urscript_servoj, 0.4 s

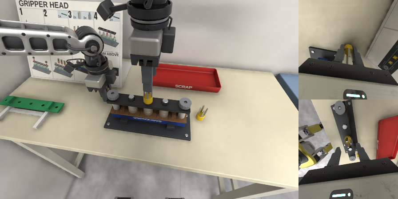R joints 110 15 -90 101 -70 92 4, 366 3 1040, 0 -1 -100, 99 -15 0, 48. L joints 99 37 -112 97 -85 73 -40, 461 163 874, 0 0 -100, 99 -14 0, 25. Torso joints 380. Base. Head 1 49. Camera 118 1 1250, 65 1 -76, 1 -100 0
servoj([1.9165, 0.2661, -1.5669, 1.7570, -1.2284, 1.6067, 0.0747]) # right
rq_move(144) # right
servoj([1.7226, 0.6443, -1.9462, 1.6910, -1.4792, 1.2759, -0.7056]) # left
rq_move(197) # left
set_torso([0.380])
set_base([0.000, 0.000, 0.0000])
set_head([0.0140, 0.8573])

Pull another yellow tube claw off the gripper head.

servoj([1.8278, 0.2544, -1.6371, 1.7994, -1.3317, 1.5157, 0.1068]) # right
servoj([1.7040, 0.6423, -1.9536, 1.6875, -1.4955, 1.2579, -0.7022]) # left
rq_move(254) # left
set_base([0.000, 0.000, -0.0004])
